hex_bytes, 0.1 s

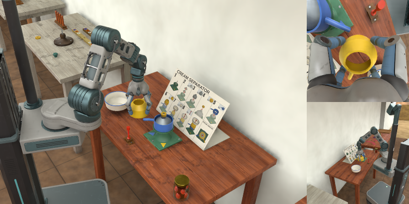R -77 1098 1504, 1 99 -12, -74 9 67, 97, tips 0 -57 157, 57 0 158, 0 59 158, -58 0 157. Base. Camera 1216, 0 58 82, 100 0 0

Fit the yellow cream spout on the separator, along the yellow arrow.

8097D47677DD81C98A7D28007F280280080080080080D8067F2800806800800800
